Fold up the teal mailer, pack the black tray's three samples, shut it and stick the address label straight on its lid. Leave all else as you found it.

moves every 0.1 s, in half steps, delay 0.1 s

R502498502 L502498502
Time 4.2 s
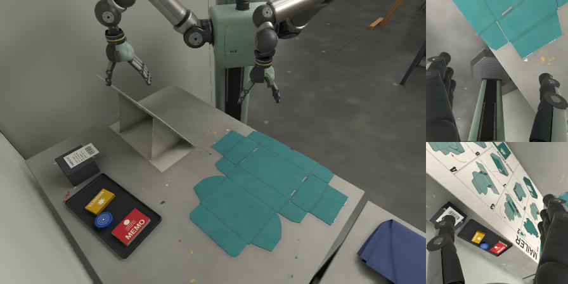C545 R419619455500600500599500514126t500425645i523574647m500574647r477574647e426547531 L545645457500600500401500486126t500576645i523426647m500426647r477426647e603559503

R502494502 L502494502
R502482502e500486496 L502484502e498488498
R502468504e498470496 L502470504e498472498
R502456504e500460496 L502458504e498460498
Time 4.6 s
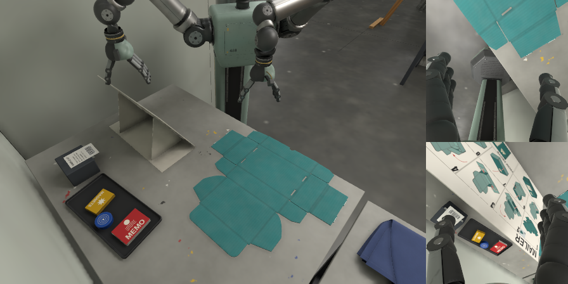C545 R419617455500600500599500514126t500425645i523574647m500574647r477574647e426546531 L545642457500600500401500486126t500576645i523426647m500426647r477426647e603557503

R502448504e506454494 L502448504e496456502
R502446502e508454494 L502446502e496454502
R504452502e504458494 L502454502e496458500
R502458502e502460494 L502458502e496460498
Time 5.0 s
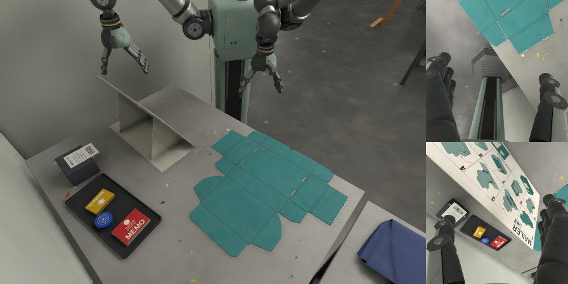C545 R419606455500600500599500514126t500425645i523574647m500574647r477574647e427536531 L545631457500600500401500486126t500576645i523426647m500426647r477426647e603548504

R502460502e500460494 L502460502e496462498
R502456502e502458494 L502456502e496460498
R502456504e502460496 L502458504e496460498
R502458504e500462496 L502460504e498462498
